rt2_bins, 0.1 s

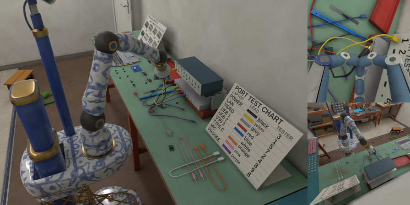R 520 290 991, 30 54 -79, 95 -13 27, 0, tips 0 -8 133, 6 4 131, -7 7 134. Base. Camera 26 -916 1722, 27 77 -57, 94 -35 -3

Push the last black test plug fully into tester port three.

0 131 130 129 128 129 106 226 128 128 128 128 128 128 128 128 128 128 128 128
